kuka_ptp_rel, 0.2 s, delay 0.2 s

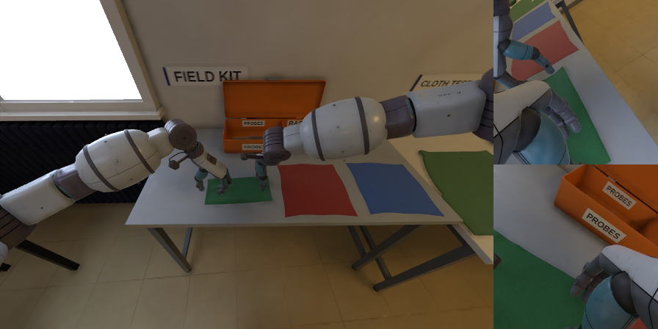R joints 120 34 -121 110 60 -57 85, 669 -61 874, -23 0 -97, 97 5 -23, 49, tips 21 23 153, 30 93 155, 6 93 154. L joints 78 47 -64 107 82 -76 -33, 622 141 888, -4 23 -97, -7 97 23, 49, tips 21 -23 153, 30 -93 155, 5 -93 155. Torso joints 481. Base. Head 0 45. Camera 196 0 1447, 71 0 -71, 0 -100 0

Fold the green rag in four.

R: PTP_REL {A1 -0.53, A2 -0.01, A3 -0.02, A4 -0.14, A5 -0.59, A6 0.12, A7 0.23}
R: GRIP(49.8)
L: PTP_REL {A1 -0.74, A2 -0.18, A3 -0.26, A4 -0.42, A5 -0.67, A6 0.68, A7 -0.36}
L: GRIP(50.0)
